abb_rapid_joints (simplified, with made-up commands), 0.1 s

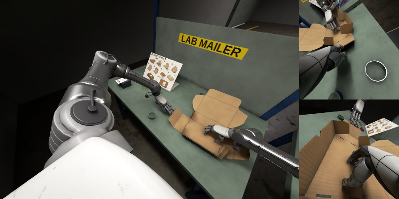R joints 62 38 -87 86 89 -30 -28, 632 -52 868, 1 1 -100, 18 98 1, 55, tips 13 15 133, 25 86 135, 7 86 135, -11 87 131. L joints 59 72 -89 99 107 -34 -51, 558 366 900, -3 14 -99, -26 96 14, 38, tips 30 -105 101, 28 -156 103, 5 -163 114, -19 -156 105. Torso joints 866. Base. Camera 111 59 1567, 51 48 -72, 69 -73 0
T_ROB_R: MoveAbsJ [62.3,37.7,-87.1,85.9,89.5,-30.2,-27.6], v10, fine, tool0;
T_ROB_R: g_MoveTo 54.7;
T_ROB_R: Set_thumb [12.8,15.2,133.3];
T_ROB_R: Set_index [25.1,86.1,135.1];
T_ROB_R: Set_middle [6.8,86.2,135.0];
T_ROB_R: Set_ring [-11.3,87.2,131.4];
T_ROB_L: MoveAbsJ [58.7,71.5,-89.2,99.4,106.6,-34.4,-50.8], v10, fine, tool0;
T_ROB_L: g_MoveTo 38.3;
T_ROB_L: Set_thumb [30.5,-104.8,100.9];
T_ROB_L: Set_index [28.4,-155.9,103.2];
T_ROB_L: Set_middle [4.6,-162.7,113.5];
T_ROB_L: Set_ring [-19.3,-156.2,105.2];
Set_torso [866.3];
Set_base [0.0,0.0,0.0];

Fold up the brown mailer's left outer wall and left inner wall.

T_ROB_R: MoveAbsJ [61.8,36.8,-87.3,84.5,90.0,-30.4,-28.6], v60, fine, tool0;
T_ROB_R: g_MoveTo 52.1;
T_ROB_R: Set_thumb [13.7,20.5,133.1];
T_ROB_R: Set_index [25.1,88.1,136.1];
T_ROB_R: Set_middle [6.6,89.4,136.4];
T_ROB_R: Set_ring [-11.4,87.1,131.4];
T_ROB_L: MoveAbsJ [58.2,72.0,-85.8,99.6,111.3,-36.1,-54.6], v150, fine, tool0;
T_ROB_L: g_MoveTo 43.1;
T_ROB_L: Set_thumb [30.0,-105.0,100.9];
T_ROB_L: Set_index [28.5,-154.6,104.8];
T_ROB_L: Set_middle [7.6,-176.7,93.5];
Set_torso [865.4];
Set_base [-0.1,0.0,0.0];
